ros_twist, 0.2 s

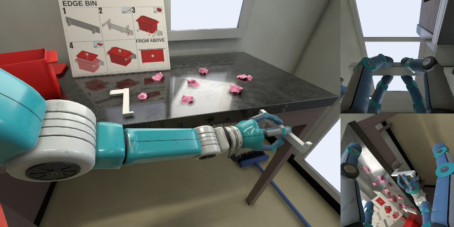R 525 -225 1009, 42 45 -79, -83 54 -14, 126, tips 0 -73 123, 72 0 123, 0 72 123, -72 0 123. L 558 -10 847, 73 -68 2, 50 51 -70, 22, tips 0 17 122, 17 0 123, 0 -18 122, -18 0 123. Base. Head 36 37. Camera 146 51 1127, 65 47 -60, 59 -81 0

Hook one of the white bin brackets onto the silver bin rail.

right_twist: {linear: {x: 0.000, y: 0.000, z: 0.000}, angular: {x: 0.00, y: 0.00, z: 0.00}}
right_gripper: {position: 0.126}
right_thumb: {thumb_x: 0.000, thumb_y: 0.000, thumb_z: 0.000}
right_index: {index_x: 0.000, index_y: 0.000, index_z: 0.000}
right_middle: {middle_x: 0.000, middle_y: 0.000, middle_z: 0.000}
right_ring: {ring_x: 0.000, ring_y: 0.000, ring_z: 0.000}
left_twist: {linear: {x: -0.002, y: 0.003, z: -0.055}, angular: {x: 0.00, y: 0.00, z: 0.00}}
left_gripper: {position: 0.007}
left_thumb: {thumb_x: 0.000, thumb_y: 0.000, thumb_z: 0.000}
left_index: {index_x: 0.000, index_y: 0.000, index_z: 0.000}
left_middle: {middle_x: -0.003, middle_y: 0.005, middle_z: -0.008}
left_ring: {ring_x: 0.000, ring_y: 0.000, ring_z: 0.000}
cmd_vel: {linear: {x: 0.000, y: 0.000}, angular: {z: 0.00}}
head: {pan: 0.00, tilt: 0.00}
